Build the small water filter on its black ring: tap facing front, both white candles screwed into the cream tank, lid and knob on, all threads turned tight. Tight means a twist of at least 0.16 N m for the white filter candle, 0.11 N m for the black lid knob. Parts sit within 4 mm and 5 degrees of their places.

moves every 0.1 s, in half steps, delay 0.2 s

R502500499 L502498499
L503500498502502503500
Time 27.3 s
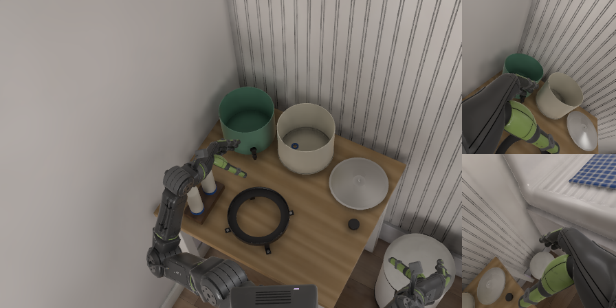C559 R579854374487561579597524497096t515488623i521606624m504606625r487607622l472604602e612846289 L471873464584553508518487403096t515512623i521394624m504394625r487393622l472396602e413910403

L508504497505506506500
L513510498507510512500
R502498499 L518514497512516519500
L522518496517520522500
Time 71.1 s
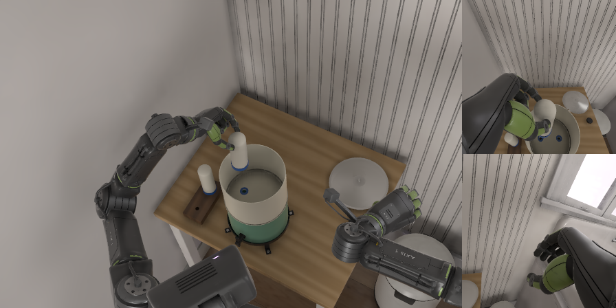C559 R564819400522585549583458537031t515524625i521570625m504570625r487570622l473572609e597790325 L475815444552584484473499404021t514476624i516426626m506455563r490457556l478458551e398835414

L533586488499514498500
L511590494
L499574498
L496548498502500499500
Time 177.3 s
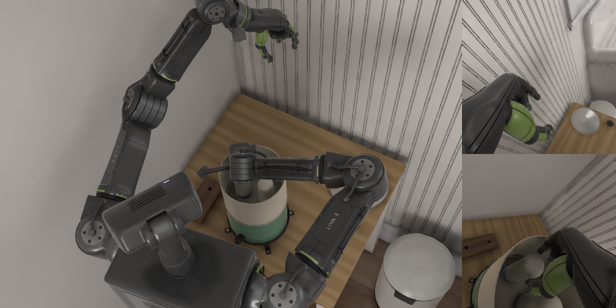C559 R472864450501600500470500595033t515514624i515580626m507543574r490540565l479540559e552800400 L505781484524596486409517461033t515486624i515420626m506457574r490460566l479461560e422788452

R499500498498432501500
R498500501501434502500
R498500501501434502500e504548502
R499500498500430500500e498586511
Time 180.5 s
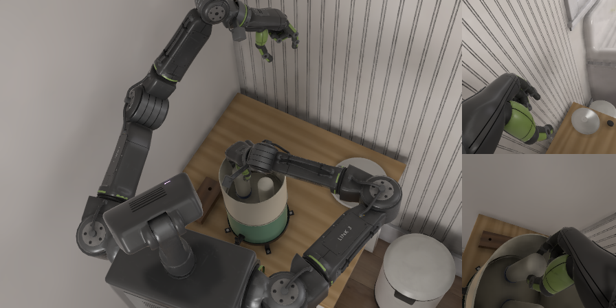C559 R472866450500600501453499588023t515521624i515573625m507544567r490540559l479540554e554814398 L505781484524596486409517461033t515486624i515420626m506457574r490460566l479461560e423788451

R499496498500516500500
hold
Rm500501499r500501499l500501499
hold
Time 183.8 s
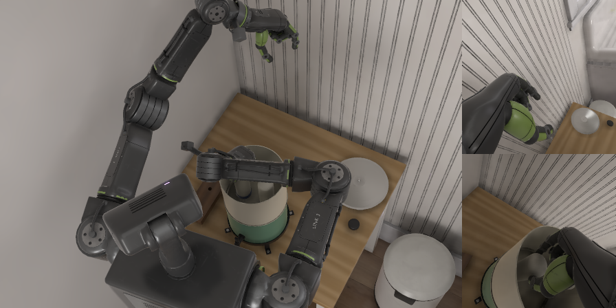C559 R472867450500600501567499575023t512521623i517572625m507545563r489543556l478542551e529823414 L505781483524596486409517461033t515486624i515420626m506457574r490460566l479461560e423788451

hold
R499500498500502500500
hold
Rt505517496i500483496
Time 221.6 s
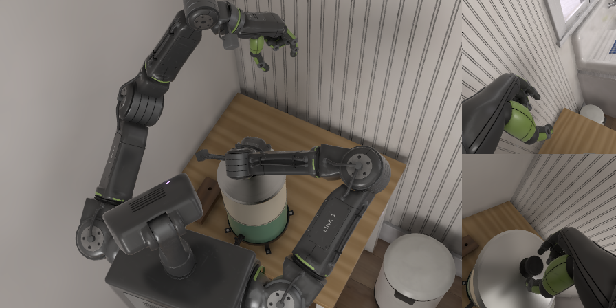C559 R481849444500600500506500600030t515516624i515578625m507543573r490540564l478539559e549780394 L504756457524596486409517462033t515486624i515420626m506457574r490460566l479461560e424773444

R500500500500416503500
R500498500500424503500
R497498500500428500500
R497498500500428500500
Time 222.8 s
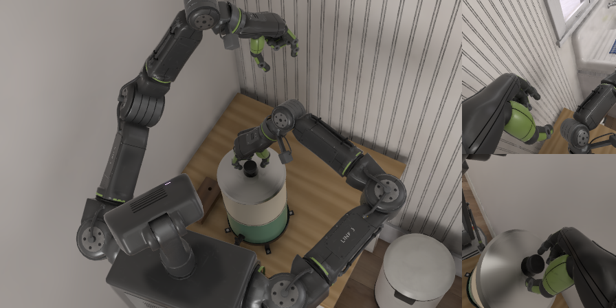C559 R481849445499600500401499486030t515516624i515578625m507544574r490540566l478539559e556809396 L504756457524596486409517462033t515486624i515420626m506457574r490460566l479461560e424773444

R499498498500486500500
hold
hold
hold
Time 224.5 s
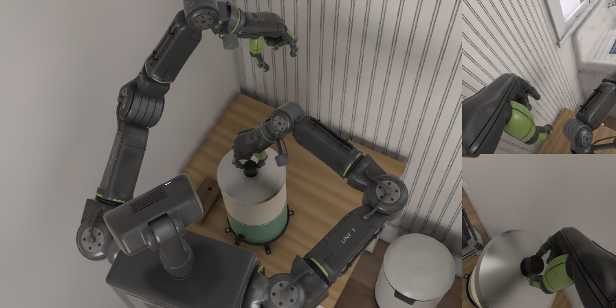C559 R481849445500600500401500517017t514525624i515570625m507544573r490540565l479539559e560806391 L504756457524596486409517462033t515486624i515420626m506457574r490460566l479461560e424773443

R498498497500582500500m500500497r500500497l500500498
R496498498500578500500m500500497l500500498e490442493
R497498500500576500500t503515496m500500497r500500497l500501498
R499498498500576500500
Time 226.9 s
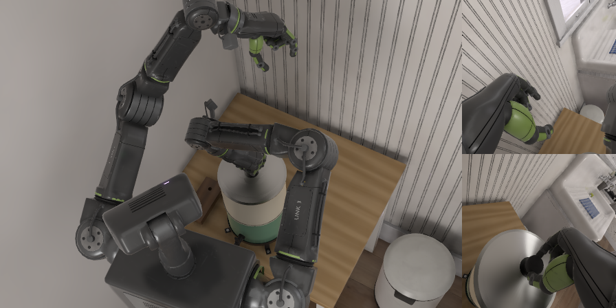C559 R481849444500600501600500499017t516526624i515569625m507545563r490542556l478541551e519781411 L503756457524596486409517462033t515486624i515420626m506457574r490460566l479461560e424773444

R498498501500482500500t500498500i500502500
R499498498500464500500t500496500i500504500e506474485
R500498497500440500500t500492500i501507500m500500502r500499501l500499501
R500498497500420500500t500492500i501507500m500499506r501497503l501498503e541476474
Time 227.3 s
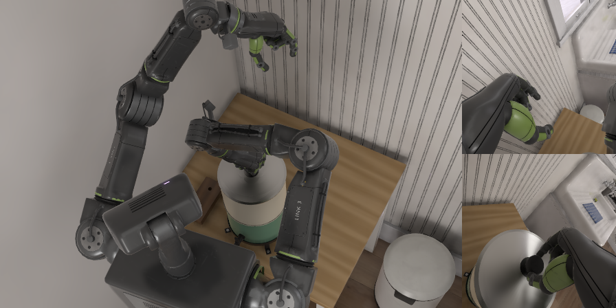C559 R480849445500600500599500512020t516523624i515572625m507545563r490542556l478541551e519779410 L503756458524596486409517462033t515486624i515420626m506457574r490460566l479461560e424773444

R500498497501410502500i500504500m500498507r500498506l501498505e561496474
R503498498501406502500t500498500m499499507r500499505
R502498499500404500500m499500506
R500498497500402500500t499500500r500500502l500500502
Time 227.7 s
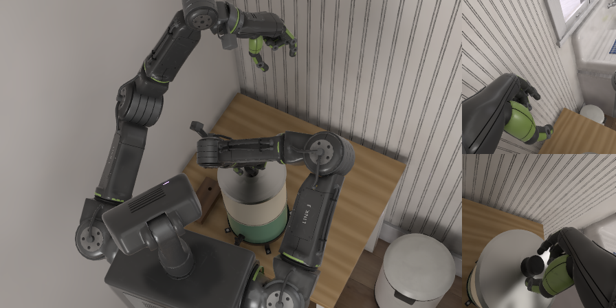C559 R480849445500600501578500563030t516516624i515578625m507543569r490540560l478539555e527776406 L503756457525596486409517462033t515486624i515420626m506457574r490460566l479461560e424773444

R499498496500402500500r500500502e586520451
R499498496500404500500r500500502l500500502
R499498498500406500500r500500502
R499500498500408503500r500500502l501500502e564534452
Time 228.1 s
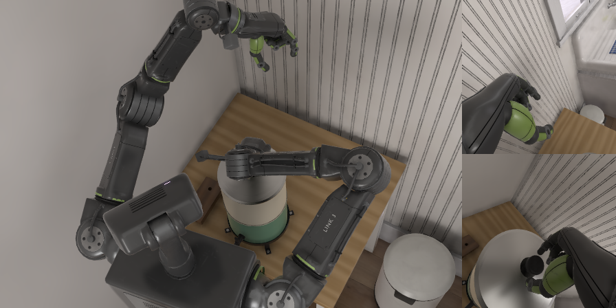C559 R481849444501600500515500599030t515516624i515578625m506544574r490540563l478539557e545779397 L504756457524596486409517462033t515486624i515420626m506457574r490460566l479461560e424773444

R500498500500414503500r500500502
R500498500500422500500
R497498500500426500500
R497498500501426502500e518554501
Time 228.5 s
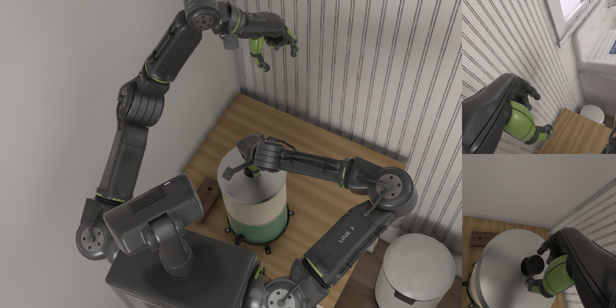C559 R481849444500600500451500587030t515516624i515578625m506544574r490540566l479539559e558786388 L504756457524596486409517462033t515486624i515420626m506457574r490460566l479461560e424773444

R497498500500426500500e514582515
R499500498500420500500e500594527
R499500498500410500500
R499498498500408500500
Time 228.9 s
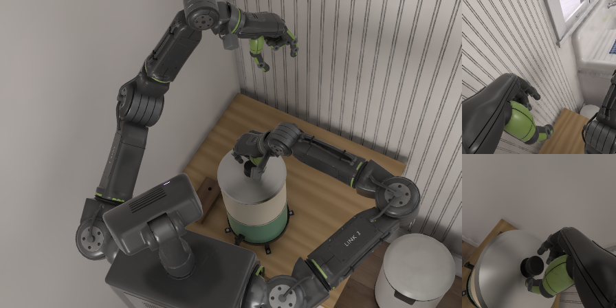C559 R481849445500600500409500541030t515516624i515578625m506544574r490540566l479539559e562802389 L504756457524596486409517462033t515486624i515420626m506457574r490460566l479461560e424773444

R496498498500410500500
R496498498501426502500
R496498498501446502500
R499498498502468499500
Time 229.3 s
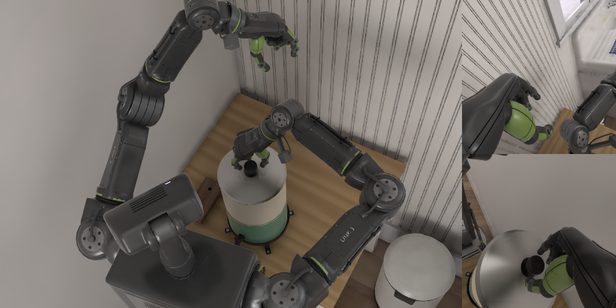C559 R481849445500600500401500485030t515516624i515578625m506544574r490540566l479539559e556809396 L504756457524596486409517462033t515486624i515420626m506457574r490460566l479461560e424773444

hold
hold
Rt500501500
Rt500505500i500496500
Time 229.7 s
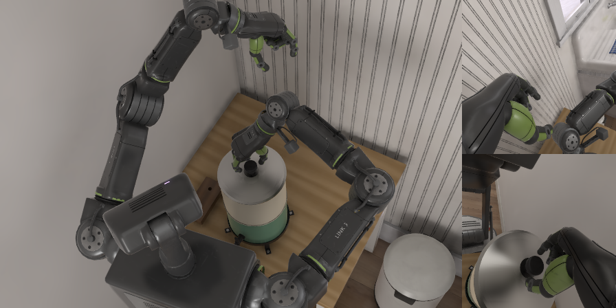C559 R481849445500600501406500466030t515516624i515578625m506544574r490540566l479539559e551811401 L504756457524596486409517462033t515486624i515420626m506457574r490460566l479461560e424773444

hold
Rt500505500i500496500
R499498498500502500500t500504500i500496500
Rt500504500i500496500
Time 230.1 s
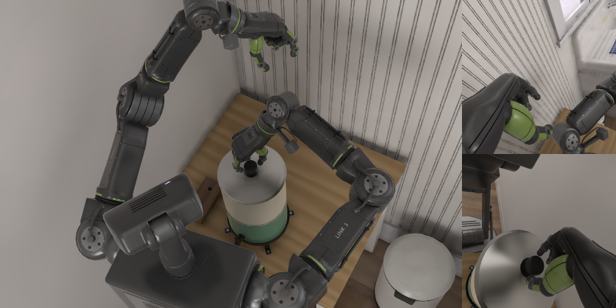C559 R481849445500600501406500466024t515521624i515574625m506544574r490540566l479539559e551811401 L504756457524596486409517462033t515486624i515420626m506457574r490460566l479461560e424773444

R499498498500504500500t500504500i500496500
R498498497500518500500t500504500i500496500
R498498497500538500500t500499500i500496500e525488476
R500498497502560499500t501500500i500501500
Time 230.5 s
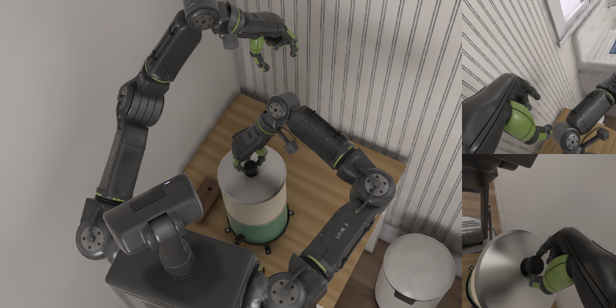C559 R481849445500600500405500469019t515524624i515571625m506544574r490540566l479539559e551811401 L504756457524596486409517462033t515486624i515420626m506457574r490460566l479461560e424773444

R500500497502578499500t501507499i500495499r500500499
R499500496500588500500t501513497i501489497m500500497r500500497l500500497
R499498498500592500500t502516496i502484496l501500497e527450460
R497498500500588500500m500500497r500500497
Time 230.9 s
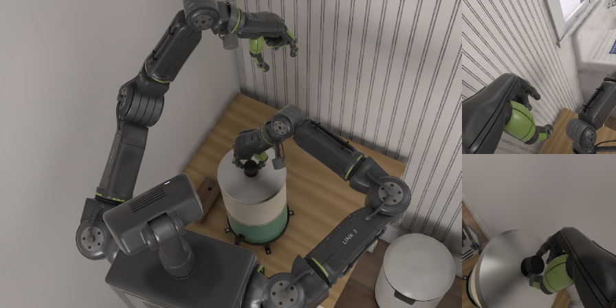C559 R481849445501600501401501517017t515525624i515571625m506544574r490540565l479539559e559808394 L504756457524596486409517462033t515486624i515420626m506457574r490460566l479461560e424773444

R496498498500582500500m500500497r500500497l501501497e502446483
R498498497500578503500t501514496m500500497e490444493
R499498498500576500500m500500497r500500497
R499498498500576500500m500500497r500501497l500500498
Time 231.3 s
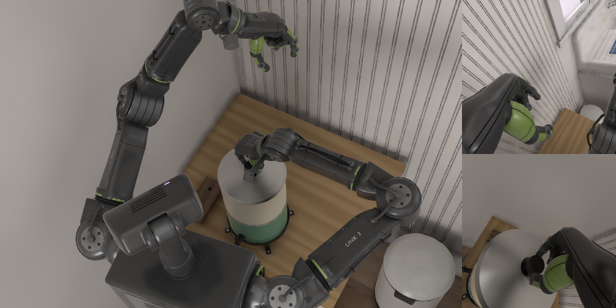C559 R481849444500600501436500577016t515526624i516570625m506544569r490540561l479540555e562793387 L504756457524596486409517462033t515486624i515420626m506457574r490460566l479461560e424773444

R497498500500584500500e461468532
R497498500500592500500m500500497r500501497l500500498
R499496498500596500500
R499496498500598500500e422472556
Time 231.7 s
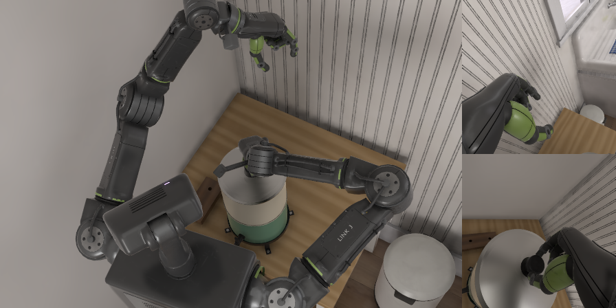C559 R481850444500600501483500599016t515526624i516570625m506544566r490541558l479540553e557788390 L504756457524596486409517462033t515486624i515420626m506457574r490460566l479461560e424773444

R499498498500598500500m500501498r499501499l500501499
R499498498500598500500
R499498496499598498500e421496544
R499498496499596498500t502515496r500502499l500501499e422488533
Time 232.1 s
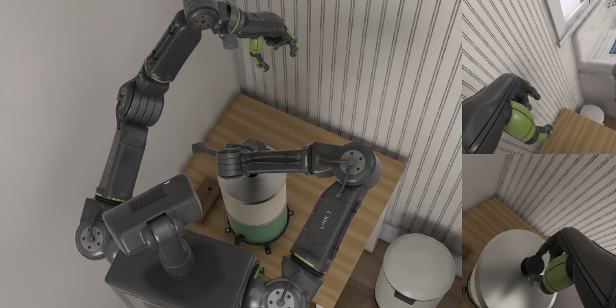C559 R481850444500600501553500585016t515526624i516569625m506544563r490541557l478541552e541782401 L503756457524596486409517462033t515486624i515420626m506457574r490460566l479461560e424773444

R499498496499592498500e426476521
R500496497500586500500e436480515
R500496497502568499500
R500496497502548499500e482516513
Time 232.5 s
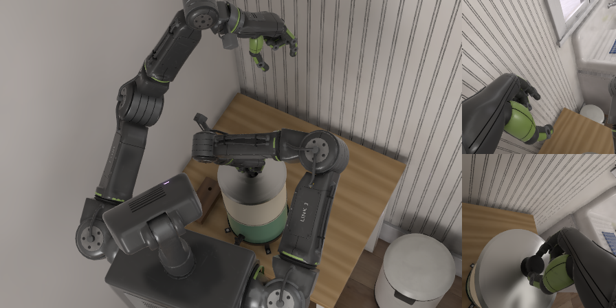C559 R480850444500600500595500530016t515526624i516569625m506545563r490543556l478542551e524779408 L503756457524596486409517462033t515486624i515420626m506457574r490460566l479461560e424773444

R500498497500528500500
hold
hold
hold
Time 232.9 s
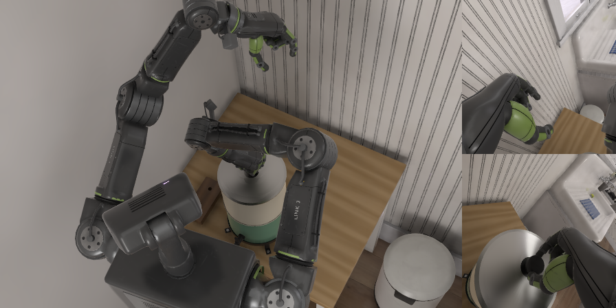C559 R480850444500600500600500499016t515526624i516569625m506545563r490543556l478542551e518781411 L503756458524596485409517462033t515486624i515420626m506457574r490460566l479461560e424773444

hold
hold
R502496496
hold
hold
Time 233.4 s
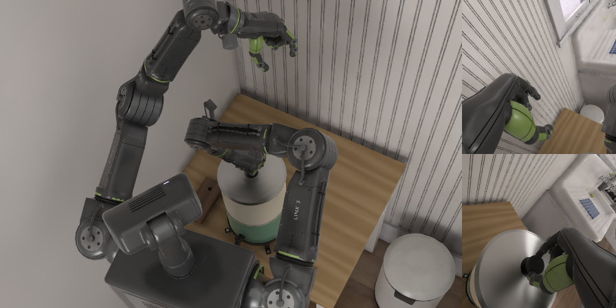C559 R480850444500600501600500499016t515526624i516569625m506545563r490543556l478542551e518780411 L503756457524596486409517462033t515486624i515420626m506457574r490460566l479461560e424773444

R500496497t501513497i501487497
R502496499500496500500t500505499i500495499
R500496497500482500500t500499500i500501500
R500498497500464500500t500497500i500503500e506474485
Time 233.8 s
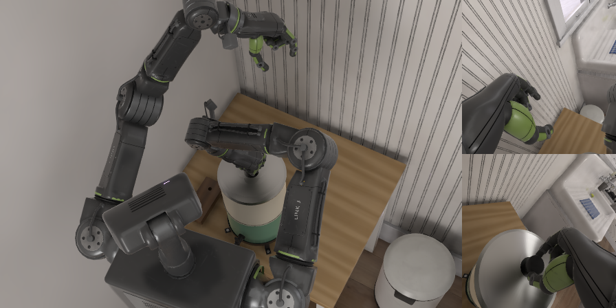C559 R480849444500600500600500500017t515526624i516569625m506545563r490543556l478542551e519780411 L503756457524596486409517462033t515486624i515420626m506457574r490460566l479461560e424773444

R500498497501440502500t500496500i501505500
R500498497500420500500t499492500i500507500m500499504r500498504l500499503
R500498497500410500500i500504500m500498507r500499503
R502498499500406500500i499502500m500499509r500498507l501498506
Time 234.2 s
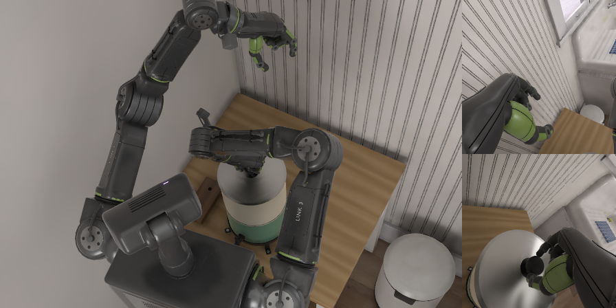C559 R480849444500600500591500541024t516521624i516575625m506544563r490543556l478542551e524776407 L503756457525596486409517462033t515486624i515420626m506457574r490460566l479461560e424773444

R500498497501404502500t500499500r500500504l500499504
R500498497501404502500m500501504r500500504l500500503
R500498497500404500500m500500502r500500502l500500502e584520452
R498498497500404500500m500500502r500500502
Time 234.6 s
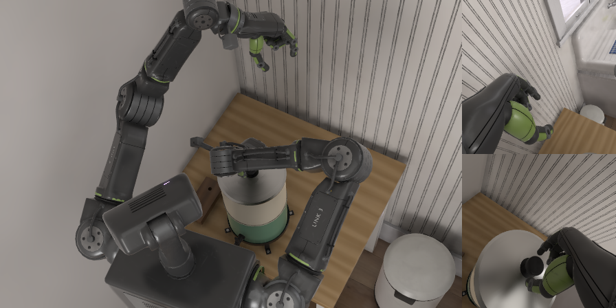C559 R481849444500600501541499591029t515516624i515577625m506543572r490542562l478540557e540778399 L503756457524596486409517462033t515486624i515420626m506457574r490460566l479461560e424773444

R498498497500404500500
R500500497500406500500r500500502l501500501e564534452
R500500500498414501500r500499501
R498498501498424501500r500499501
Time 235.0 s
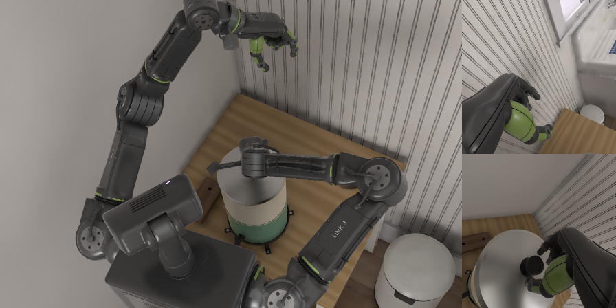C559 R481849444501600501471500596029t515517624i515577625m506543574r490542565l478540558e556783389 L504756457524596486409517462033t515486624i515420626m506457574r490460566l479461560e424773444

R497498500501428502500r500499501l500499501
R497498500501428502500e519550498
R497498500500428500500e515582514
R499500498500422500500e502598529
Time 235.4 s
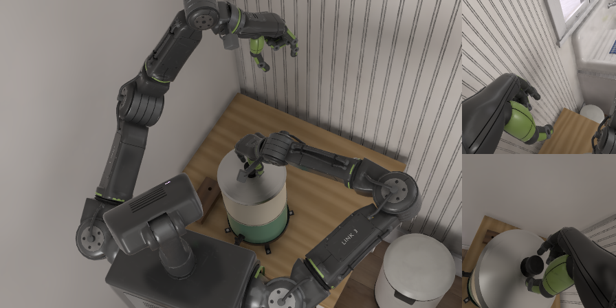C559 R481849444500600501425500566029t515517624i515577625m506543574r490540566l478539559e561791386 L504756457524596486409517462033t515486624i515420626m506457574r490460566l479461560e424773444

R500500497500414500500
R499500498500410500500
R496498498502412499500
R496498498502424499500
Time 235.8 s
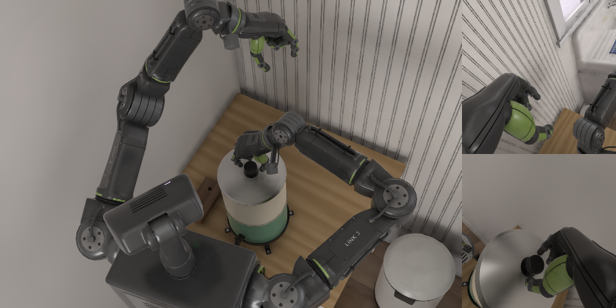C559 R481849444500600500401500511029t515517624i515577625m506543574r490540566l478539560e559807393 L504756457524596486409517462033t515486624i515420626m506457574r490460566l479461560e424773444

R496498498500444500500
R498498497500466500500
hold
hold
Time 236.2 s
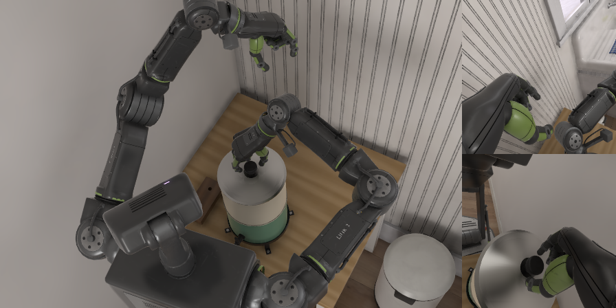C559 R480849444500600500405500468029t515517624i515577625m506543574r490540566l478539560e552811400 L503756457524596486409517462033t515486624i515420626m506457574r490460566l479461560e424773444

R499498498
hold
hold
R497498500
R496500501
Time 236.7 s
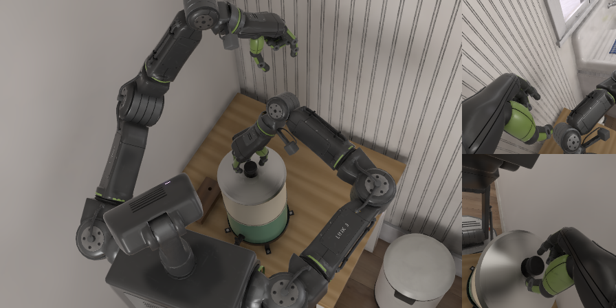C559 R481849444500600500406500467029t515517624i515577625m506543574r490540566l478539560e552811401 L504756457524596486409517462033t515486624i515420626m506457574r490460566l479461560e424773444

hold
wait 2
Rt500505500i500496500
hold
Ri500495500
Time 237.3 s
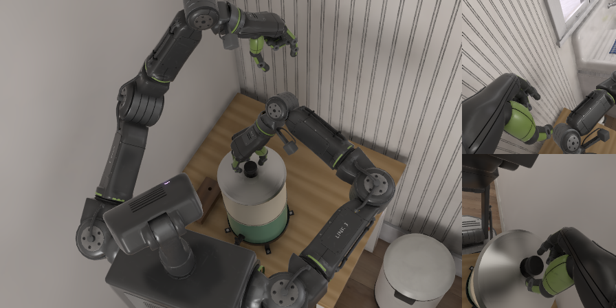C559 R480849444500600500406500467028t515517624i515576625m506543574r490540566l478539560e551811401 L504756457524596486409517462033t515486624i515420626m506457574r490460566l479461560e424773444

R500498497500502500500t500504500i500496500
Ri500496500
R498498497500506500500t500503500i500496500
R496498498500534500500t500504500i500496500e522488479
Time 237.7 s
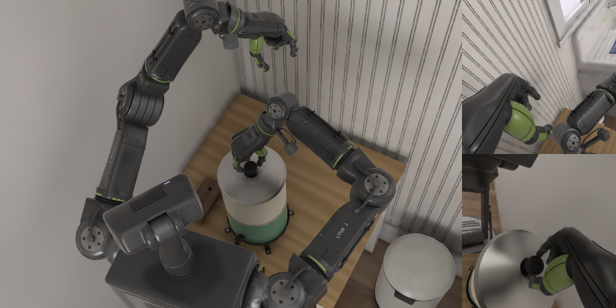C559 R481849444500600500405500468020t515523624i515571625m506543574r490540566l478539560e552811401 L504756457524596486409517462033t515486624i515420626m506457574r490460566l479461560e424773444

R499498498502562499500t500499500i500496500
R500498497502576499500t500502500i500498500
R500498497500578500500t502508498i501492498m500500498r500500498l501500499
R499498498500578500500t502515496i502487496m500500497r500500497l501500497
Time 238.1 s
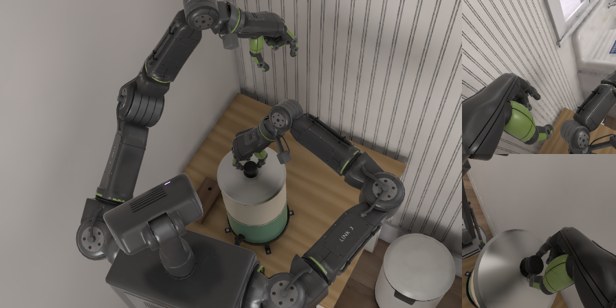C559 R480849444501600501400501499019t514523624i515570626m506543574r490540566l478539560e556809396 L503756457524596486409517462033t515486624i515420626m506457574r490460566l479461560e424773444

R497498500500578500500t502516496i502485496m500500497e518458471
R497498500501578502500i502484496m500500497r500500497
R497496500501572502500i501485496m500500497r500500497l501501497
R498496497500546500500m500500497
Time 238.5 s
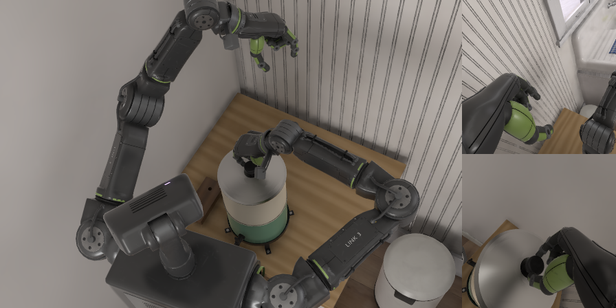C559 R481849444501600501416500554016t515525624i516568625m506543571r490540563l479539557e562802389 L504756457524596486409517462033t515486624i515420626m506457574r490460566l479461560e424773444

R496496498500518500500m500500497r500500497
Rm500500497r500500497l500500498
hold
R499498498m500500497r500501497l500500498
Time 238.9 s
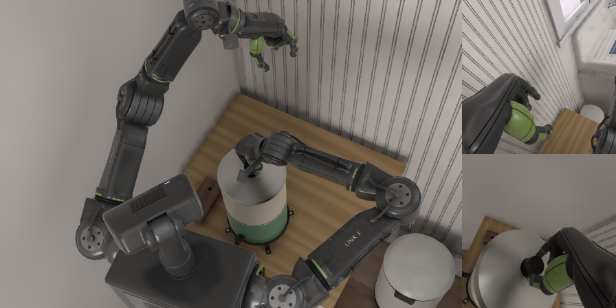C559 R480849444500600501434499575016t515525624i515568625m506543567r490540560l479540554e562796387 L504756457524596486409517462033t515486624i515420626m506457574r490460566l479461560e424773444

hold
R498500497t503523493i504478493m500501498l500501499
R498504497t504528491i505473490r499501499
R497508500500508500500t504529490i505472489m500501499
R496512498500520500500t503529490m500501499r500502499l500501499
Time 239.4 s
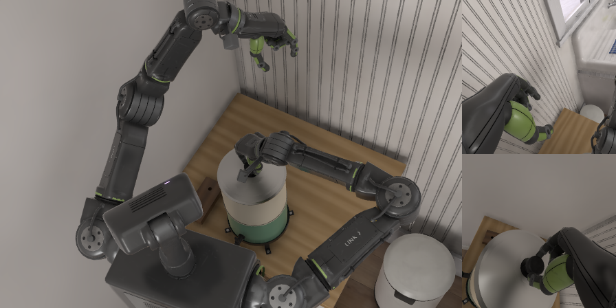C559 R480850445500600501434499575016t515525624i515568625m506544564r490541557l479540552e562797387 L504756457524596486409517462033t515486624i515420626m506457574r490460566l479461560e424773444

R498512497499526498500
R496512498497530500500t504529490
R496510498497530500500
R498510497499530498500t508529490
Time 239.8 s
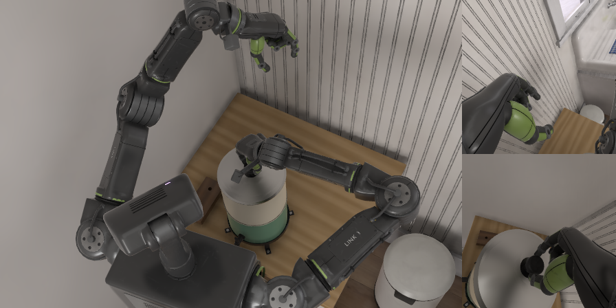C559 R481850445500600501446499584016t513525624i519567625m506545563r490543556l478541551e561796388 L504756457524596486409517462033t515486624i515420626m506457574r490460566l479461560e424773444

R498512497499530498500
R498512497499530498500t510529490
R496510498498530501500
R496510498498530501500t511529490
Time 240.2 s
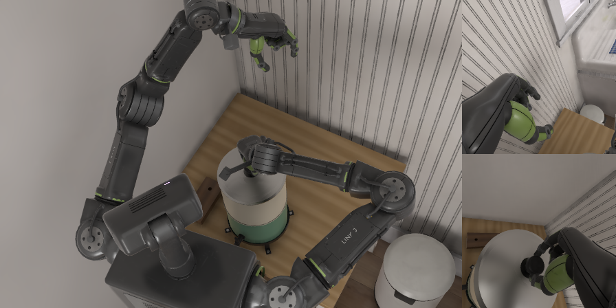C559 R480850445500600501465499594016t512525624i520567625m506545563r490543556l478541551e559794390 L504756457524596486409517462033t515486624i515420626m506457574r490460566l479461560e424773444

R496512498499530498500
R496510498499530498500
R495510496499530498500
R493510498499530498500
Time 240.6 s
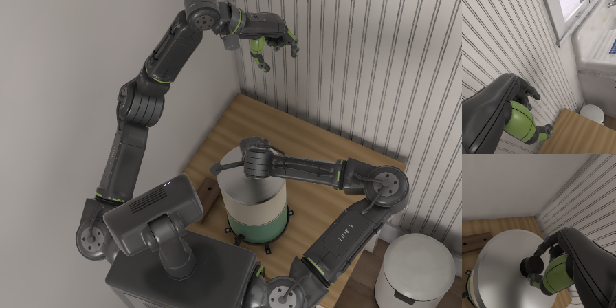C559 R481850445500600501487499599016t515525624i519567625m506545563r490543556l478541551e556793393 L504756457524596486409517462033t515486624i515420626m506457574r490460566l479461560e424773444

R493510498500530500500
R496510498500530500500
R496510498497530500500t509530490
R496508498497530500500
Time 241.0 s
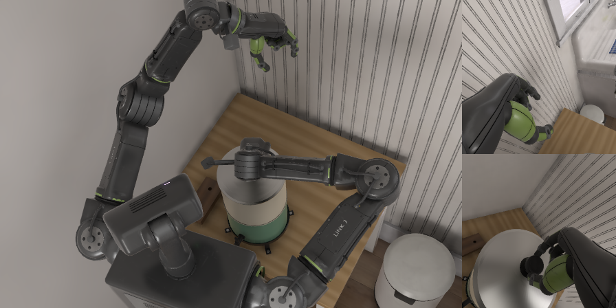C559 R481850445500600501509499600016t515525624i519567625m506545563r490543556l478541551e552792397 L504756457524596486409517462033t515486624i515420626m506457574r490460566l479461560e424773444

R495508496500530500500
R493510498500530500500
R494510499499530498500
R494508499499530498500
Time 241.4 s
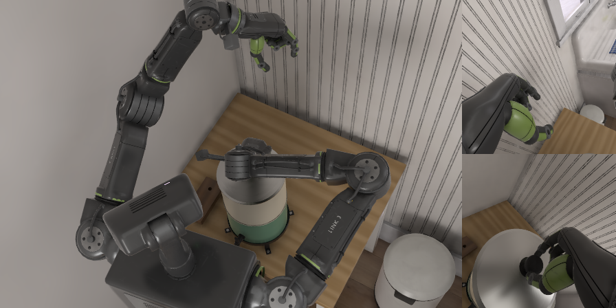C559 R481850445500600501531499595017t518525624i519567625m506545563r490543556l478541551e547791401 L504756457524596486409517462033t515486624i515420626m506457574r490460566l479461560e424773444

R494508499499530498500
R494510499500530500500
R494510499500530500500
R494508499500530500500
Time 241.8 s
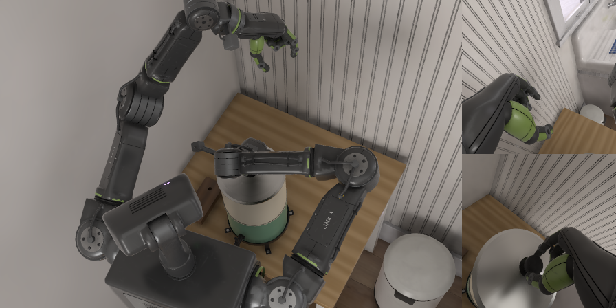C559 R481850444500600501551499586017t518525624i519567625m506545563r490543556l478541551e542791404 L504756457524596486409517462033t515486624i515420626m506457574r490460566l479461560e424773444

R494508499499530498500
R496510501499530498500
R496510501500530500500
R496508501500530500500
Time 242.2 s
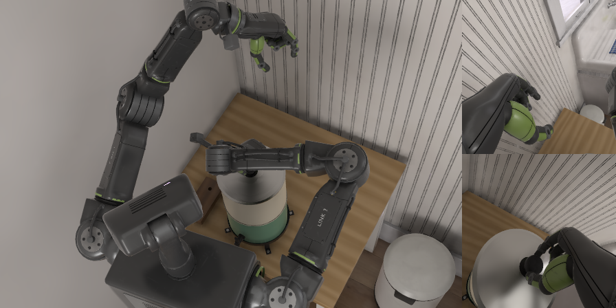C559 R481850444500600501569499572017t518525624i519567625m506545563r490543556l478541551e537791408 L504756457524596486409517462033t515486624i515420626m506457574r490460566l479461560e424773444

R496508501499530498500
R496510501499530498500
R496510501500530500500
R496508501500530500500
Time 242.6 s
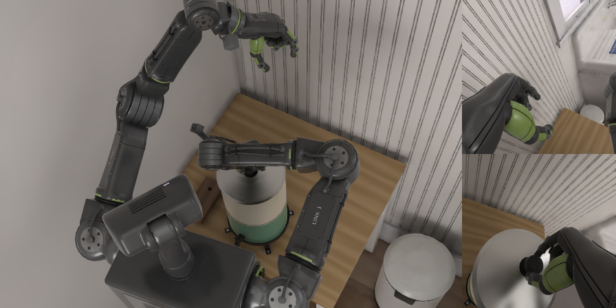C559 R481850444500600501583499556017t518525624i519567625m506545563r490543556l478541551e532792410 L504756457524596486409517462033t515486624i515420626m506457574r490460566l479461560e424773444

R497508502500530500500
R497510502500530500500
R498508501500530500500
R497508500499530498500
